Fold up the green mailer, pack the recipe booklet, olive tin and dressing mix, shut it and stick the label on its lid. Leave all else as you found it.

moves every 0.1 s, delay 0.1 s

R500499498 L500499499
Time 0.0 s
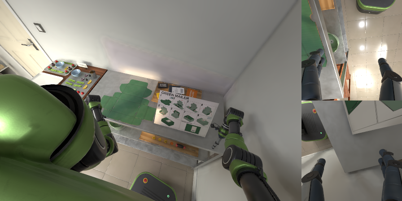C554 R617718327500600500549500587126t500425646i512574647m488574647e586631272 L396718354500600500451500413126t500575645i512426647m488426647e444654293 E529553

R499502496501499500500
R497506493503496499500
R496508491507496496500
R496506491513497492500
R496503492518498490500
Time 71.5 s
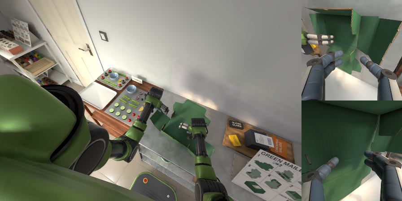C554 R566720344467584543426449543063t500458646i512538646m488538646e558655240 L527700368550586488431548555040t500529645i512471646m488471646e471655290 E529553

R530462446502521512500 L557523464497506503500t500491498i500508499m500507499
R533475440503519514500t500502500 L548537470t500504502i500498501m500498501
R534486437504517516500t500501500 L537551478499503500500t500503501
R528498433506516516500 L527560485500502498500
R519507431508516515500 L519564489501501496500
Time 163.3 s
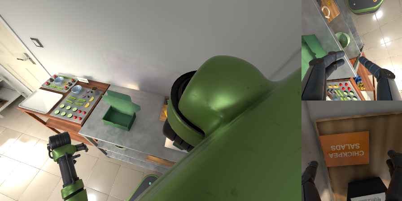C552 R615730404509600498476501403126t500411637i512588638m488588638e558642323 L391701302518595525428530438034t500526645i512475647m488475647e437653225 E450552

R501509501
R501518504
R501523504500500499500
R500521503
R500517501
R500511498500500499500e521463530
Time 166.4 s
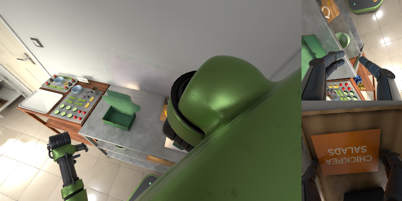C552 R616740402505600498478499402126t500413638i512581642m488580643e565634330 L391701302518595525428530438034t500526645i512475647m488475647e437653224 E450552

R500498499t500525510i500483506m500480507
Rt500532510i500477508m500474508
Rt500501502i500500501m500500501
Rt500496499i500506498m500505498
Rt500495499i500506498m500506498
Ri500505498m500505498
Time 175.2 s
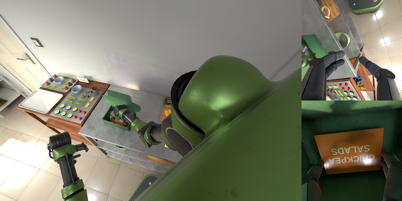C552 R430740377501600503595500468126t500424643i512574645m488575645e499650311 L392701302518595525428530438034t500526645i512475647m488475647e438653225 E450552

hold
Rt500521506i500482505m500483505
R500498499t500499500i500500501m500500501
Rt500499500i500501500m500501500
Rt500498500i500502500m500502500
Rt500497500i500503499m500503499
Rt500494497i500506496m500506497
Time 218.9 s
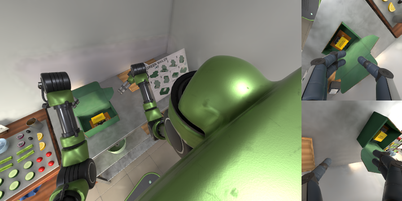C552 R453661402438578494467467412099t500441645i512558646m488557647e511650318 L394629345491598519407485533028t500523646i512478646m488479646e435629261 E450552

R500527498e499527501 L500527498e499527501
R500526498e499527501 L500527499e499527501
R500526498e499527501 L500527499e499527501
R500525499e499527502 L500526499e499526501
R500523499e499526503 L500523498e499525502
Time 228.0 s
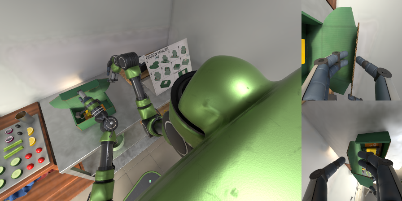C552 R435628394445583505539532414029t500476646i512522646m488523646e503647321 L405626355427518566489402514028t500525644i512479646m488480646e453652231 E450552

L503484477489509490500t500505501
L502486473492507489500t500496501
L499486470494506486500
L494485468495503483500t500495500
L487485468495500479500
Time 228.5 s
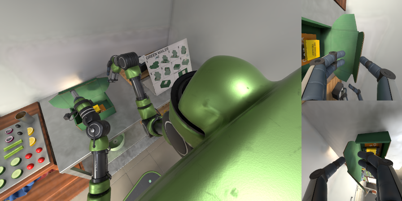C552 R435628394445583505539532414029t500476646i512522646m488523646e503647321 L406621344439538569474407527033t500526646i512476647m488476646e452655224 E450552

L479486472494499478500
L472487476493500477500
L465491482492502477500
L461494486491504477500
L458498492491506478500
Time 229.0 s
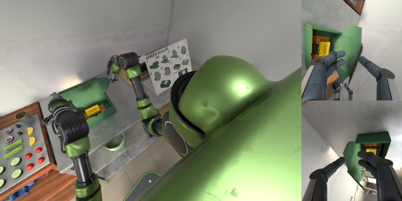C552 R435628394445583505539532414029t500476646i512522646m488523646e503647321 L394617335455562565446424536032t500525645i512476647m488476646e446652229 E450552

L456500496491508479500
L455504502491510480500
L455508506492511480500
L456513511493513480500
L458517514494513480500
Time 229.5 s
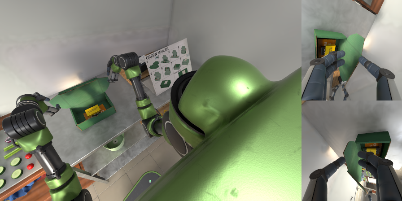C552 R435628394445583505539532414029t500476646i512522646m488523646e503647321 L377620336485579560433447553032t500525645i512476647m488476646e429644239 E450552

L460520517494513481500
L464522518495513482500
L474517513497509487500
hold
hold
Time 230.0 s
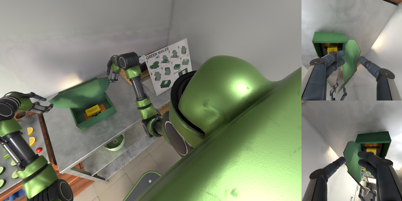C552 R436628394445583505539532414029t500476646i512522646m488523646e504647321 L364628343513583554433467566032t500525645i512476647m488476646e415634244 E450552

hold
hold
hold
hold
hold
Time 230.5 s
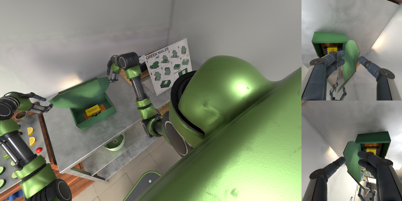C552 R436628394445583505539532414029t500476646i512522646m488523646e504647321 L364628343513583555433467566032t500525645i512476647m488476646e415634244 E450552

L501500499
hold
hold
R489509503503499502500t500502500i500499500m500499500 L498510510502499501500t500498500i500502500m500501500
R478519507504498503500t500506498i500496499m500496499 L496520519503499502500t500491497i500508498m500507498
R473527508504498503500t500503499i500498500m500499500 L497527524503499502500t500497499i500503499m500502500
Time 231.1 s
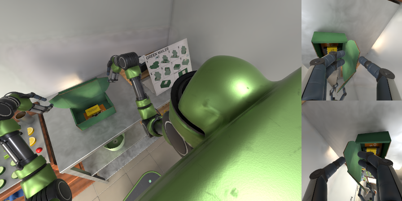C552 R434629395444583506540533414028t500477646i512522646m488522646e503647320 L364630345512582556433466565031t500525645i512477647m488476646e416635245 E450552

R476526506t500506498i500495499m500495499 L499525520t500490497i500508498m500508498
R485519502t500498501i500501500m500501500 L502518512t500500501i500501500m500500501
Lt500497500i500503500m500502500
Ri500502501m500502501 Lt500505502i500496501m500497501
L501499499
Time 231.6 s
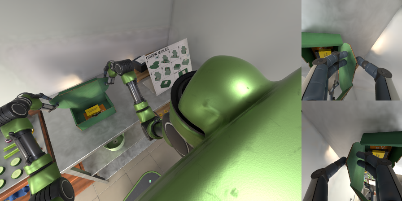C552 R427637397442581507540536416025t500479645i512520646m488521646e503648317 L363638351510581557433463564019t500518644i512483646m488481646e417635245 E450552

Lm500498501
hold
Rt500504500i500495500m500495500 Lt500496500i500504500m500504500
Lm500505500
Rt500505500i500495500m500495500 Lt500496500m500505500
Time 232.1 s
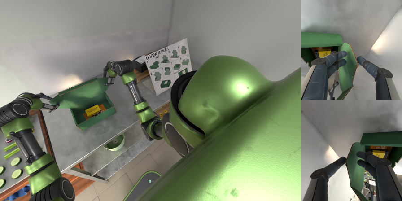C552 R426637397442581508540536416021t500481645i512518647m488518647e503648317 L363638351510581557433463564020t500519645i512482646m488482646e417635245 E450552

Rt500505500i500495500m500495500 Lt500496500i500504500m500505500
Rt500504500i500495500m500495500 Lt500496500i500504500m500505500
Rt500505500i500495500m500495500 Lt500496500i500504500m500505500
Rt500505500i500494500m500495500 Lt500496500i500504500m500505500
Rt500505500i500494500m500495500 Lt500496500i500504500m500505500
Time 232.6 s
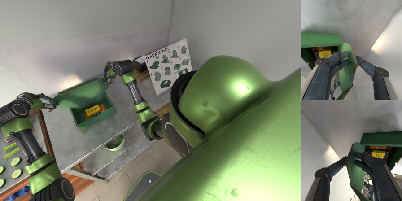C552 R426637397442581508540536416007t500487645i512511647m488512647e503648317 L363638351510581557433463564008t500513645i512487646m488489647e417635245 E450552

Rt500505500i500494500m500495500 Lt500496500i500504500m500505500
Rt500500501i500499500m500494500 Lt500496500i500504500m500505500
Rt500505498i500495498m500496498 Lt500501500i500504500m500500499
Rt500517491i500486493m500488494 Lt500501500i500504500m500500499
Rt500527483i500478488m500481489 Lt500499499i500499500m500502499
Rt500529481i500476487m500478488 Lt500486494i500507496m500511496
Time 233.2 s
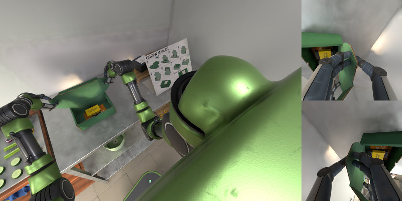C552 R426637397442581508540536416000t500491645i512507647m488507646e503648317 L363638351510581557433463564003t500512646i512492647m488491646e417635245 E450552

Lt500476487i500515492m500519491
Rt500527483 Lt500470482i500522488m500525487
R501499497499504499500 L502499497499496498500t500473483
R503499493495510498500 L504499495497490495500m500524487
R504499490491517498500 L507499493495484491500
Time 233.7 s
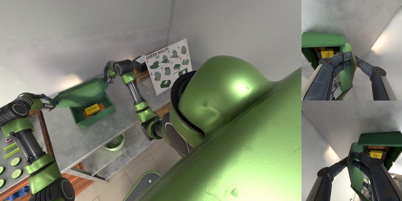C552 R426637397443582508539535415000t500492644i512507646m488507646e503648317 L364638351510582557431465563000t500508644i512493645m488493646e418635246 E450552

R505499488488520498500 L509499491494480490500
R504499487487521498500 L510499491494479488500
R503499487487521499500 L510499492495479488500
R502499487487521500500 L510499494496479487500
R501499487487521502500 L511499495498479487500
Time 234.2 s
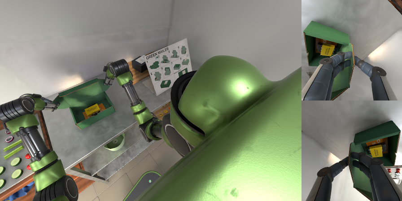C552 R428638393447584509514519403000t500492644i512506646m488507646e500648316 L367638348508584553412481544000t500508644i512494645m488493646e421635248 E450552

R500499487486521503500 L512499496499479486500t500475484m500525486
R499499487486520504500 L512499496499479486500
R498499487487520505500 L513499497501480486500
R497500487489521506500t500525485m500478488 L513500498502479487500
R496500486490521508500 L513500499504479488500t500476486m500526485
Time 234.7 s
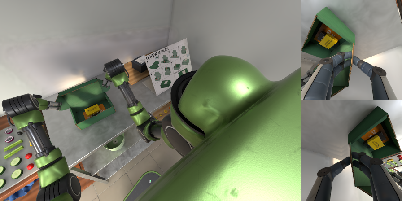C552 R428638388445583509484500401000t500493643i512506646m488507646e497648315 L371638347509583555401500516000t500507643i512494645m488493646e423635249 E450552

R495500486492521509500 L513500500506479489500
R494500487493521510500 L513500501507479490500
R493501487493521510500 L514500502508479490500
R493501487493522510500i500477487m500477487 L514500502508478490500
R493501487494522510500 L514501502508478490500
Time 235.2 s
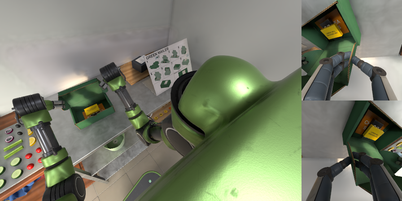C552 R426638384439577517456485411000t500493643i512506646m488507646e497649311 L376638347503577563402515486000t500507643i512493646m488494646e427637249 E450552

R493501487494522510500 L514501502508478491500
R493501487494521511500 L514501502508479491500
R495503486497518512500t500523487m500476486 L514503500511482493500t500477487i500522488m500526484
R499507484501513515500 L515507496514487496500
R504512483507506517500 L514511491518493501500
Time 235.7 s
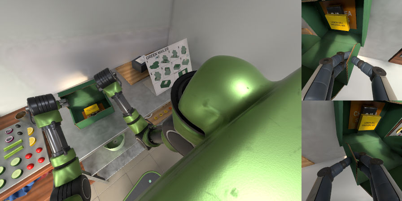C552 R424639380435570531435471430000t500494643i512506646m488507646e498651305 L380639348491569571413529461000t500506643i512493646m488493647e432640247 E450552

R508514482512500518500 L514513486520500505500
R511516483515495517500 L512516484522505509500t500478488i500523487
R511519483517493517500 L511518483522508510500
R511523485517491516500 L510521484521509511500
R511527486518490515500 L508525485520510512500
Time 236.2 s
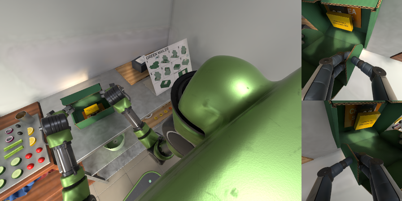C552 R427644374421546540443469424000t500494642i512507647m488507647e518659287 L385645344487546588410531471000t500506642i512492646m488493647e441653227 E450552

R511529487518489515500i500475486m500475485 L507528486520510513500
R511532488518488514500t500521488i500475485 L507530486520511513500t500479489i500524486m500527483
R510529489516489513500 L507527488518510511500
R508524490513491510500 L506522490514509509500
R506517492508494507500 L505515493510507506500
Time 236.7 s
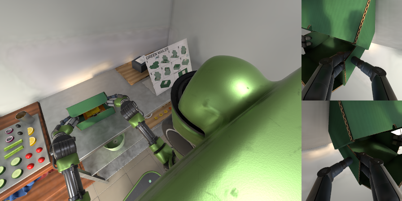C552 R431654371409520536460480410000t500494642i512507647m488508647e533659273 L387655339494520598403520490000t500506642i512492647m488493647e447658210 E450552

R503511495
R501507497501498502500t500521489i500474484m500474484 L502504499t500480490i500525485m500529482
hold
hold
R500503498
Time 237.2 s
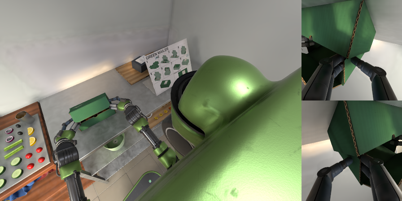C552 R432657370407513534464484408000t500494642i512507647m488508647e535658271 L388658337497513599401516495000t500506642i512492647m488492647e448658208 E450552

hold
Rt500520490i500473483m500473483
Lt500481491m500530481
hold
Rt500515493i500479488m500479488 Lt500486494i500520489m500523487
Rt500505498i500493497m500492497 L502500500t500495498i500507497m500508496
R500502497t500499500i500501500m500501500 Lt500501500i500499500m500499500
Rt500498500i500502500m500502500 L502500499t500502500i500498500m500498500
R501500497500500500500t500496500i500503499m500503499 L503499498t500504500i500497499m500497499
Rt500496500i500504499m500504499 L506499493t500504500i500496499m500496499
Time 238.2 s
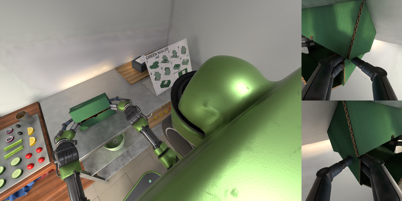C552 R432657369407513534464483408002t500491642i512510648m488511647e535658270 L388658337498513599402517496002t500509643i512489647m488490647e448658208 E450552

R501499498t500487502i500512499m500511499 L510499486t500516502i500486499m500486499
R501499498t500485503i500510500m500509500 L517498477t500528502i500480500m500479500
R502498497t500484503i500507500 L523496469499500501500t500539500i500475500m500475500
R506498491t500492502 L528490465494502504500t500522500
R511497485t500502500 L530483466489505507500t500506501
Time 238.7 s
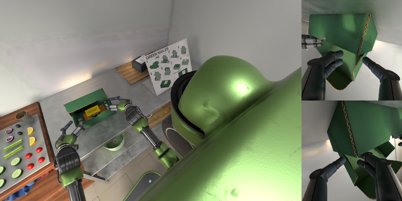C552 R433657368407513534464484408029t500474646i512520647m488520647e536658269 L395657328498516599401516496062t500545644i512465647m488465647e454659198 E450552

R515497479499499498500t500505500 L531474475485508510500t500496501
R517496477497498496500 L532467484483511511500
R516494478492497492500 L532461495482513512500t500498500
R515489479489496489500t500501500 L532458502482515511500
R513472483488498491500 L530457509483517511500
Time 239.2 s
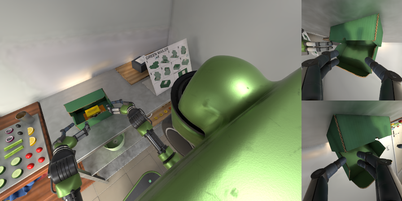C552 R439656360407522531465480409025t500478646i512520647m488520647e541656264 L408645322508539592400501508062t500541645i512461646m488462647e454659198 E450552

R512454487488500495500 L529457514484518510500
R511440497487500497500 L525458519485518510500
R511434507485498497500 L522459522485518510500
R509437521484496496500 L517463527485518510500
R506443535484496495500 L513466531484518510500
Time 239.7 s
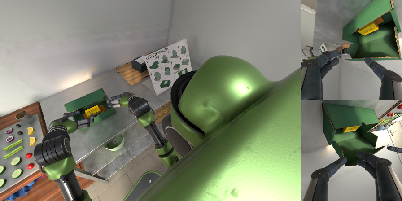C552 R443634360409534524465464413024t500479646i512520647m488520647e530659275 L418629330522560577406491533062t500540645i512461646m488461647e445655222 E450552

R498457550484496493500 L507469534484517510500
R491470560483497491500 L504472537484517510500
R482485563482497488500 L500476539484516510500
R475496562481497486500 L497480540483516510500
R469507555481496485500 L494485541483515510500
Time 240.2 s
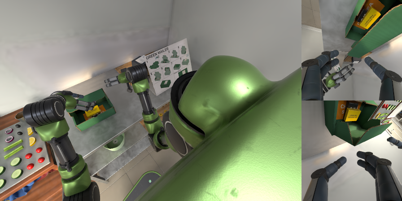C552 R439623382413549509463449423024t500479646i512520647m488520647e508651313 L420619345528579554419490557062t500540645i512461646m488461647e437640249 E450552

R465515548481496485500 L492490541483515509500
R463522538481496484500 L491496542483515509500
R463528531482497484500 L490501542483515509500
R464534523482497483500 L489505542484516510500
R466538516483497483500 L489507540485515510500
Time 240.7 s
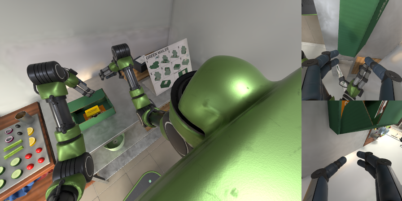C553 R424634398427567487455438436024t500479646i512520647m488520647e494635333 L416618362526593526435497576062t500540645i512461646m488461647e433619269 E450552

R469541510483498483500 L493505528490511507500
R471543504483499482500
R474544497483500482500
R476540492485500483500
R484528492490501488500
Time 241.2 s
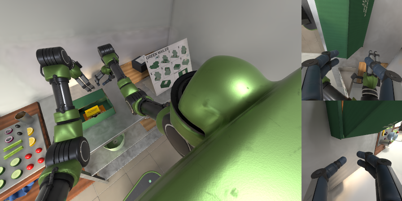C553 R413652400446577467440437451024t500479646i512520647m488520647e482620341 L414619369522596514442501582062t500540645i512461646m488461647e433609275 E450552

R492514494495501493500
R499504497
hold
L500499498
hold
